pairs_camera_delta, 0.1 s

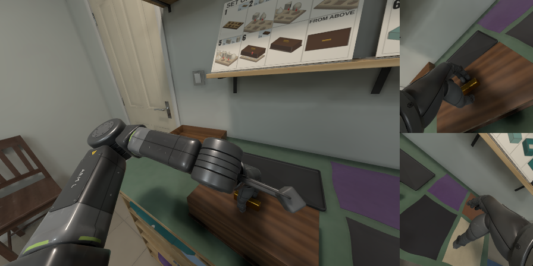R 477 80 64, 10 90 43, 56 -40 72, 96, tips 15 -12 123, 21 106 124, 4 106 125, -13 107 122, -28 104 102. L 129 181 363, 12 88 46, -64 43 -64, 42, tips 15 -19 124, 24 -75 125, 6 -76 125, -10 -40 63, -22 -39 57. Base. Head 34 17. Camera 430, -10 -90 -43

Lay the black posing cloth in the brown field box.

L: position x=+0 y=+0 z=+0 grip=+1 thumb thumb_x=+0 thumb_y=+0 thumb_z=+0 index index_x=+0 index_y=+0 index_z=+0 middle middle_x=+0 middle_y=+0 middle_z=+0 ring ring_x=+0 ring_y=+0 ring_z=+3 little little_x=+0 little_y=+0 little_z=+2 | base forward=+0 left=+0 turn_left=+0.0
